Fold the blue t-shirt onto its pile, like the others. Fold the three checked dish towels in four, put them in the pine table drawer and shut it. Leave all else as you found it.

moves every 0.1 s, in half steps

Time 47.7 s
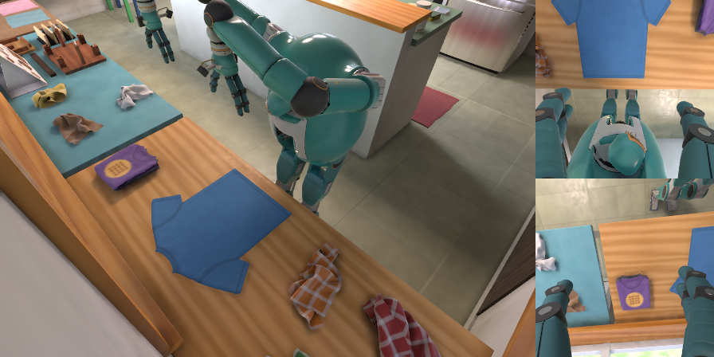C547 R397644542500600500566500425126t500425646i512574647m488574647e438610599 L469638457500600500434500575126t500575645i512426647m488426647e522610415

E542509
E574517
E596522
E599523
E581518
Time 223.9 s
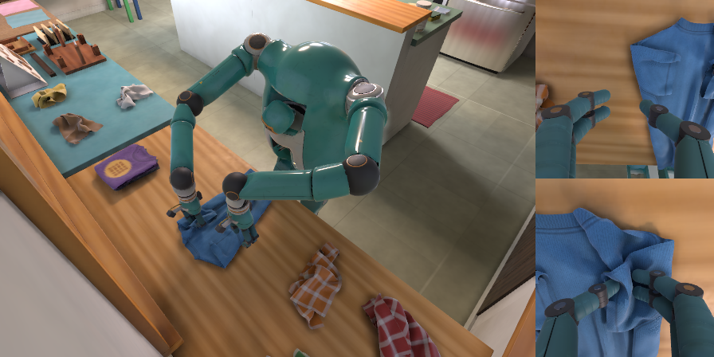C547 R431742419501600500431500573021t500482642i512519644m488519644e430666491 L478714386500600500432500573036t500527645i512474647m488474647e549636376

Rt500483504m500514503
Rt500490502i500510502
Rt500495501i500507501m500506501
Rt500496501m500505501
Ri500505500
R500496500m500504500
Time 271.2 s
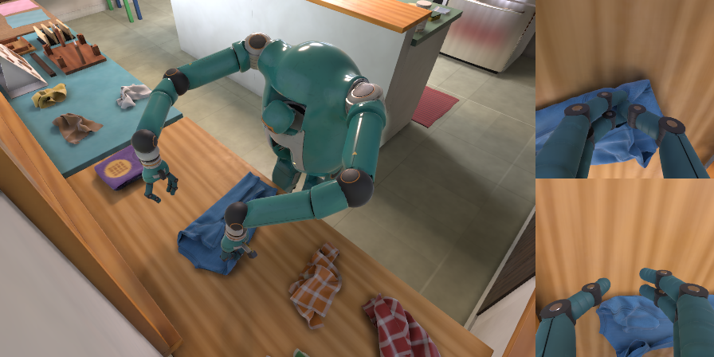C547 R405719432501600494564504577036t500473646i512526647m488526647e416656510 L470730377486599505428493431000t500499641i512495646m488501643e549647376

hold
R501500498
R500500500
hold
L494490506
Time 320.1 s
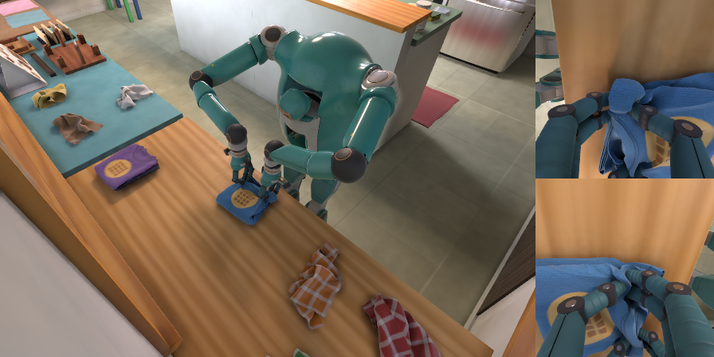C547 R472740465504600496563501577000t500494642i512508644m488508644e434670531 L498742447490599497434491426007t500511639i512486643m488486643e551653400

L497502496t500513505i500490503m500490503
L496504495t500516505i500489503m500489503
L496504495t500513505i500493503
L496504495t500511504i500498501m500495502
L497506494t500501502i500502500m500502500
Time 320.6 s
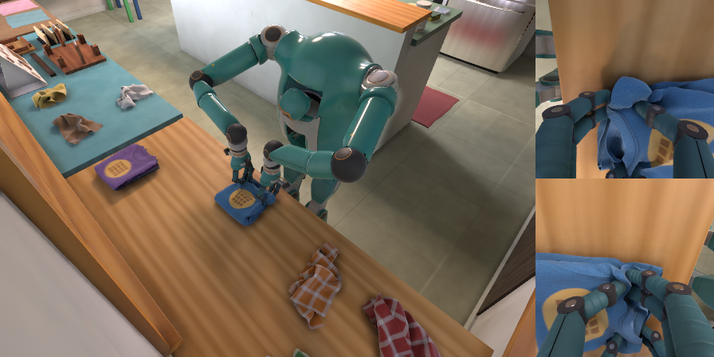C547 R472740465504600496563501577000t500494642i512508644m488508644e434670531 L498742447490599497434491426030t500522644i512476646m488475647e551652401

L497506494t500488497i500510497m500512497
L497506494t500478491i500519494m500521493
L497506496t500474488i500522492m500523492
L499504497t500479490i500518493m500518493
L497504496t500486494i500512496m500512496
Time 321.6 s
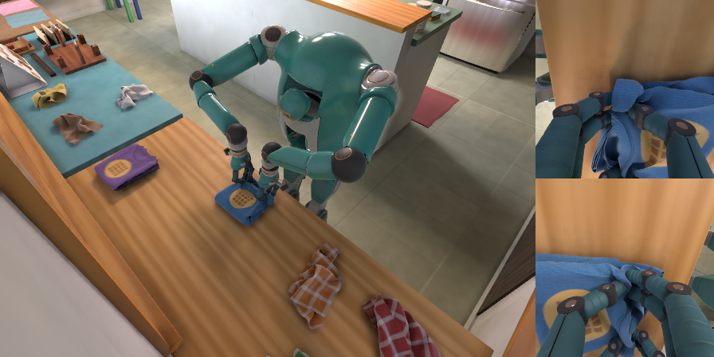C547 R472740465504600496563501577000t500494642i512508644m488508644e434670531 L496742445490599498434492426002t500508641i512488644m488489644e551652400

L495506493t500481490i500518493
Lm500518492
L497504494
L497506494i500518492
L495506493t500480489
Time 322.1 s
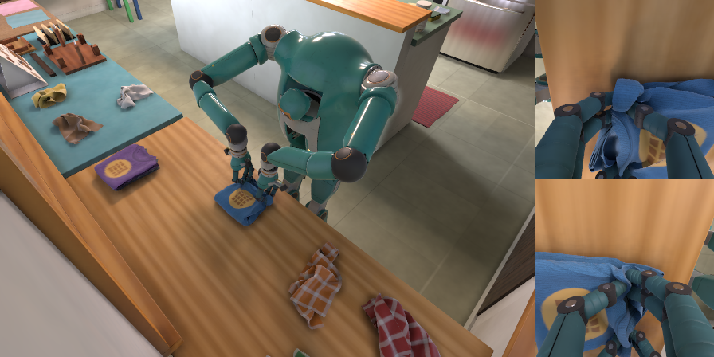C547 R472740465504600496563501577000t500494642i512508644m488508644e434670531 L495742444490599498434492426001t500507641i512488645m488489644e551652400

hold
hold
Li500519492m500519492
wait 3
Lm500519491
hold
hold
R499492497 L498494495
R497482496 L497484494501500498500
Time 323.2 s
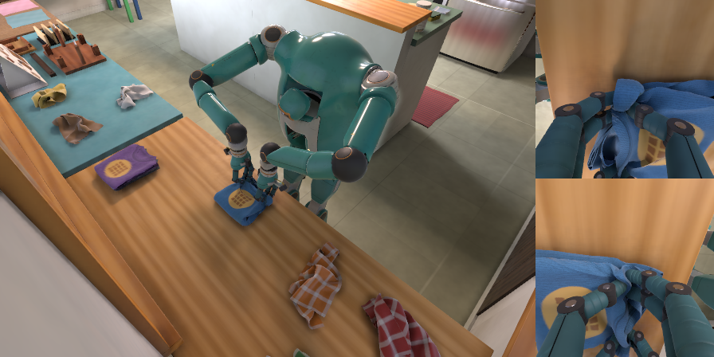C547 R472739465504600496563501577000t500494642i512508644m488507644e434670531 L495741443490600498434492426001t500508642i512489645m488489645e551652400

R496478495 L494478494t500479488i500519491
R495478497 L496474495501498498500m500519491
R496478498 L497472496501498498500
R497478496 L497474496504500497500
R497480496 L495476497
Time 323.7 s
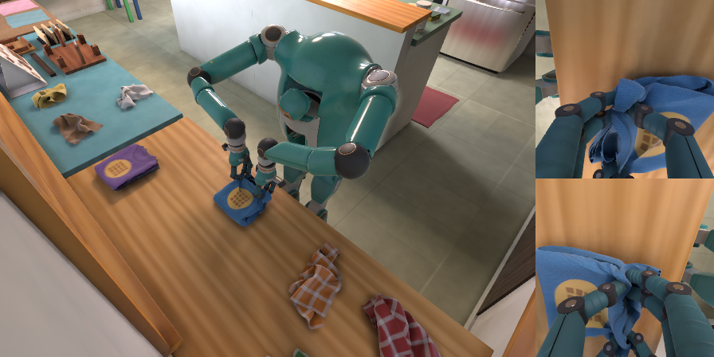C547 R471732464504600496563501577000t500494642i512508644m488507644e433666531 L494734442492600500434495425001t500508642i512489645m488490645e552648400

R497478496 L495474497501500498500
R497478496 L496474498501500498500
R497478496 L497474496
R497480496 L497476496502500496500
R496480498 L497476496
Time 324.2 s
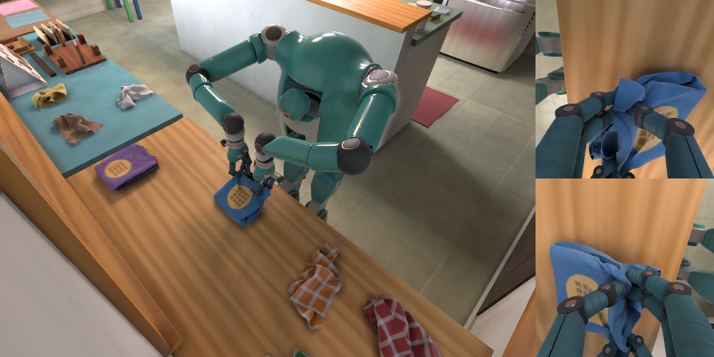C547 R470726463504600496564501577000t500494642i512508644m488507644e432663530 L493727442494600501434497425001t500508642i512489645m488490645e552644399

R498488499 L496486498
hold
R500500500 L500500500
hold
L500500500
hold
R495494497 L495492497
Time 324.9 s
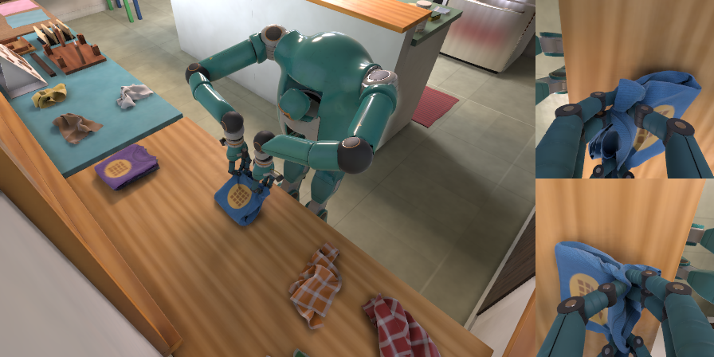C547 R470725463504600496563501577000t500494642i512508644m488507644e432662530 L493726441494600501434497425001t500508642i512489645m488490645e552643399

R489478492499502502500 L487478491
R484466487499504502500 L481466485502502501500
R481464485499504502500 L480462482e499472502
R479464484499504502500 L480462482500502500500
R478464486499504502500 L477462483500502500500
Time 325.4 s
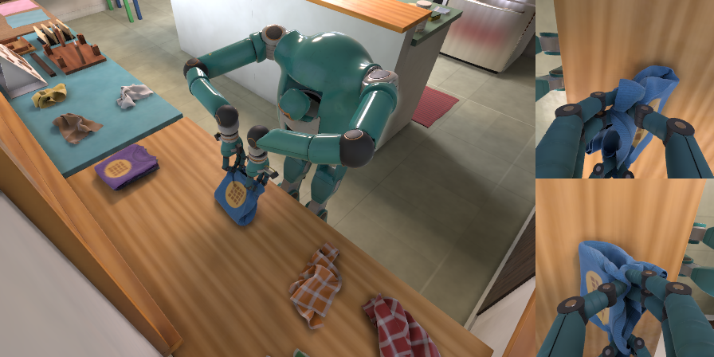C547 R465716459502600495566502575000t500494642i512508644m488507644e431657529 L488716437494600502433497426001t500508642i512489645m488490645e552637400

R477464483499504502500 L476462482500502500500
R478462481499504502500 L475460479500502500500
R476462480499502502500 L473460479499504502500
R475462479496502503500 L473460479
R475462479496502503500 L473460479496502503500
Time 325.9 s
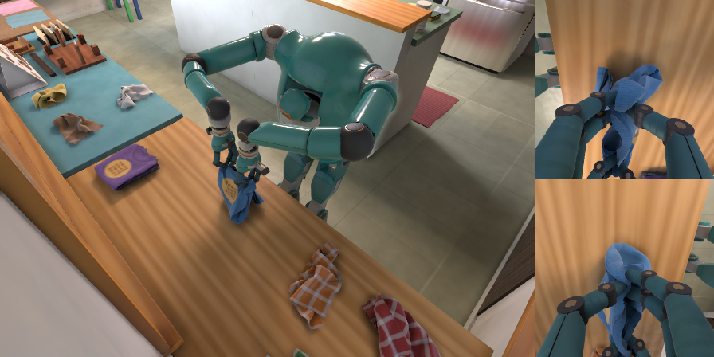C547 R459706454500600493568505573000t500494642i512508644m488507644e431651527 L480706432493600501431496428001t500508642i512489645m488490645e551632401

R471460478498502504500 L471460478496502503500
R469460477498502504500 L470460475496502503500
R470460475496502503500 L469458474498502504500
R470460475496502503500 L469458474498502504500
R467458473 L467458473496500503500
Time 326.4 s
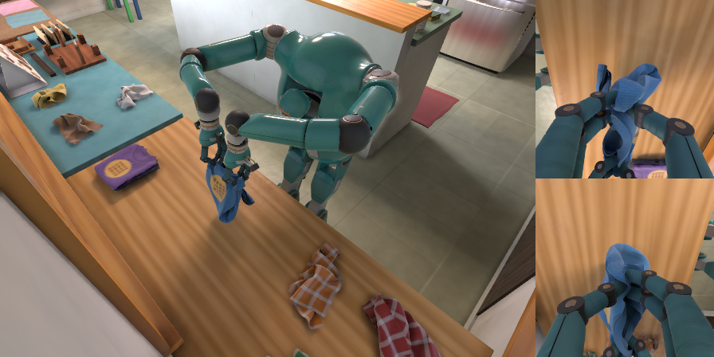C547 R450694447498600490569509572000t500494642i512508644m488507644e432645524 L472694425491600499430493429001t500508642i512489645m488490645e548628403

R466458470498502504500 L466458470496500503500
R466458470 L464458469496502503500
R474468477498502504500 L474468477498502504500
R487486491 L488484489
R496498498
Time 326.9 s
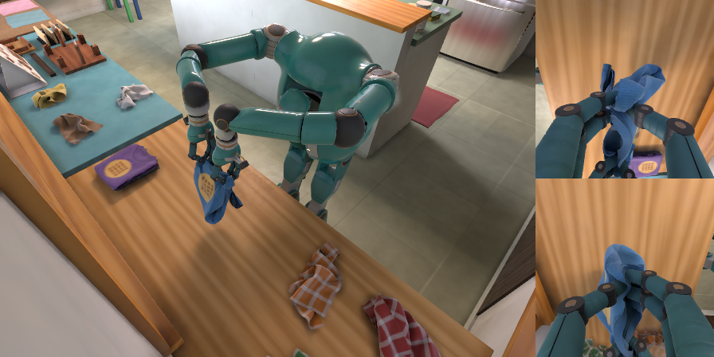C547 R444687442496599489570511571000t500494642i512508644m488507644e434640520 L466687419489599498429490430001t500508642i512489645m488490645e545625405

hold
hold
hold
hold
hold
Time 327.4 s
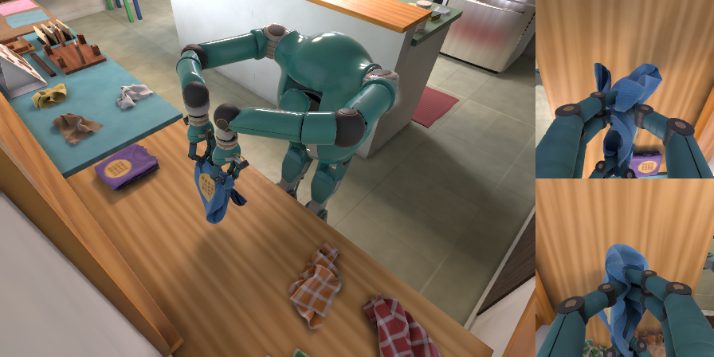C547 R444687442495599489570511571000t500494642i512508644m488507644e434640520 L466687419489599497429490430001t500508642i512489645m488490645e545625405

hold
B501499500
B501495500
B502490500
B503486500
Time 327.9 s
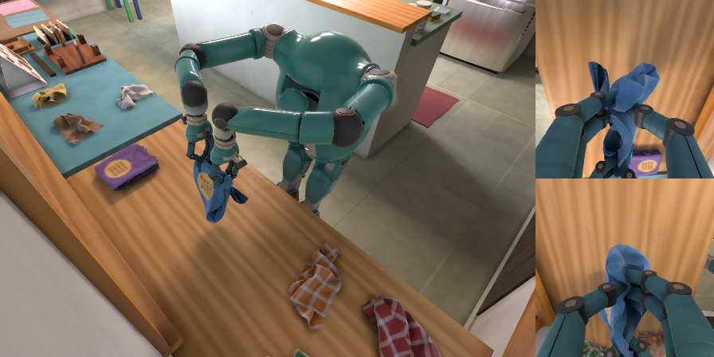C547 R442687443495599489570511571000t500494642i512508644m488507644e432640522 L464687420488599497429490430001t500508642i512489645m488490645e543625406

R498500504 B504481500
B505477499
B506473499
B507471500
B508468500
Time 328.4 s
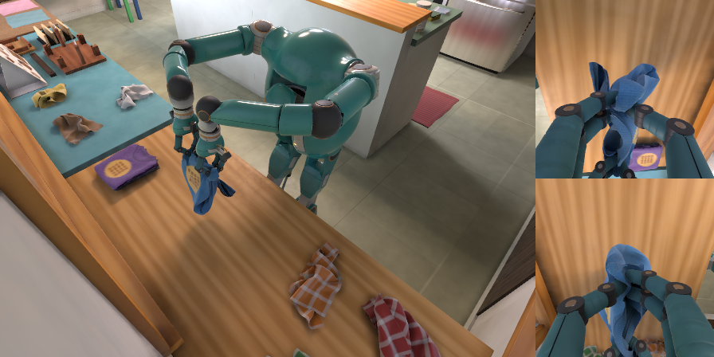C547 R430687452495599489570511571000t500494642i512508644m488507644e421640529 L451687429488599497429490430001t500508642i512489645m488490645e532625414

B508466499
B508464499
B508463500
B508462500
B509463499
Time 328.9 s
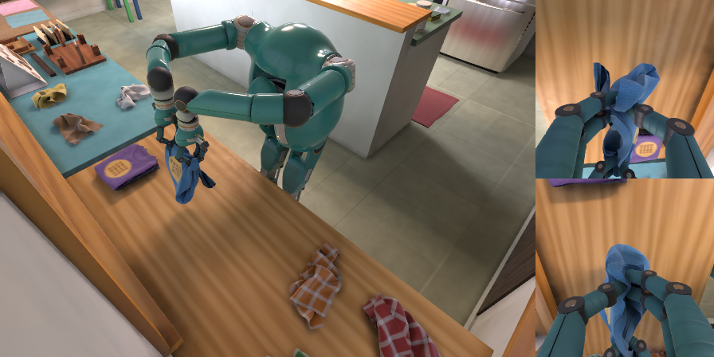C547 R412687463495599489570511570000t500494642i512508644m488507644e404640541 L434687440489599497429490430001t500508642i512489645m488490645e515625425

B509464499
B508466500
B507468500
B506470499
B506474499
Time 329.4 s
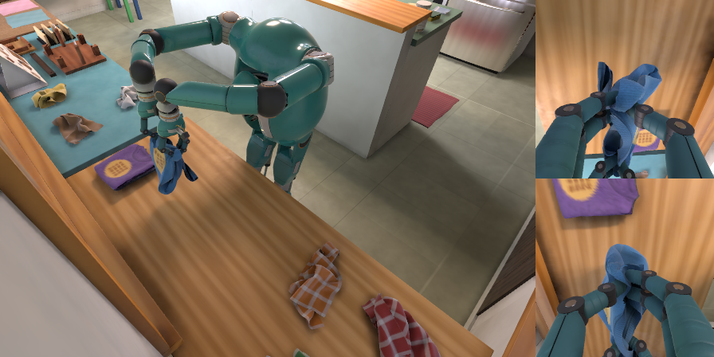C547 R397687474495599489570511570000t500494642i512508644m488507644e388640551 L419687451489599497429490430001t500508642i512489645m488490645e499625435

B505478500
B504482500
B503486500
B502490500
B501495500
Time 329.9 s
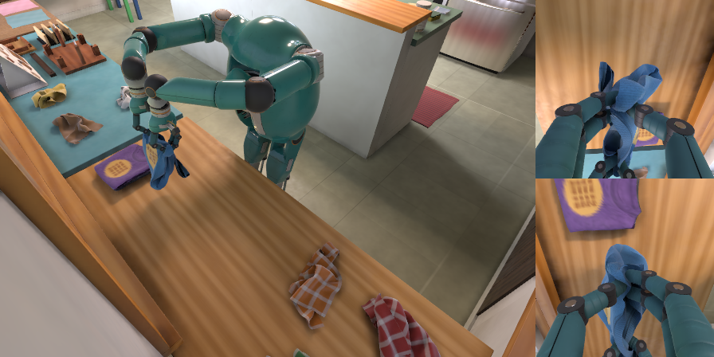C547 R390687479495599489570511570000t500494642i512508644m488507644e381640557 L412687455489599497429490430001t500508642i512489645m488490645e491625441

hold
B501499500
B501498500
B501497500
B500496500
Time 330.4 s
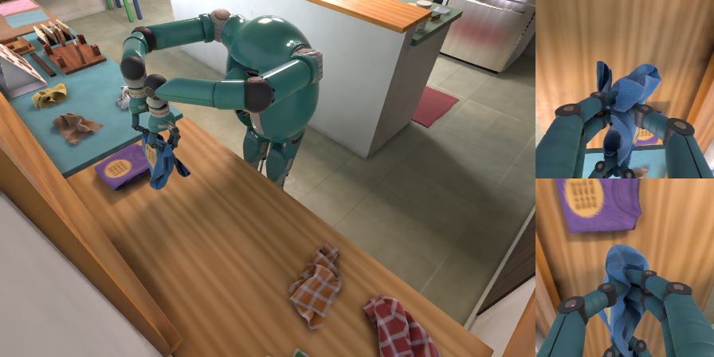C547 R389687479495599489570511570000t500494642i512508644m488507644e380640557 L411687456489599497429490430001t500508642i512489645m488490645e490625441

B501495500
B501495500
B501494500
B502493500
B502492500
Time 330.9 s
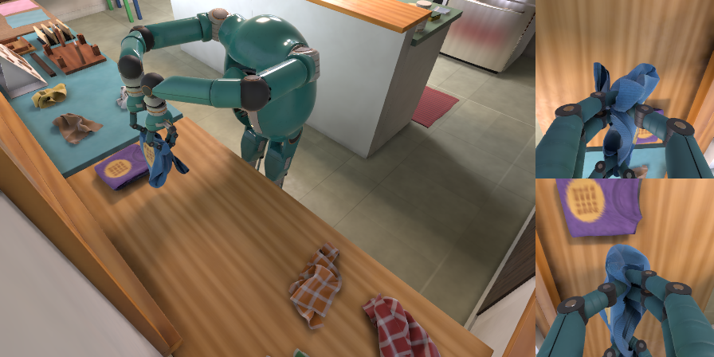C547 R387687481495599489570511570000t500494642i512508644m488507644e377640559 L408687458488599497429490430001t500508642i512489645m488490645e488625443

B502492499
B502491499
B502491500
B502491500
B502490500
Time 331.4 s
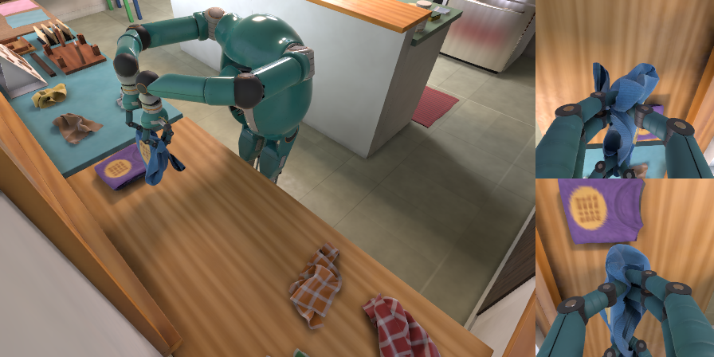C547 R382687484495599489570511570000t500494642i512508644m488507644e373640562 L404687461489599497429490430001t500508642i512489645m488490645e484625446

L500500500 B502490500
B502490500
B503489500
B503489500
B502490500
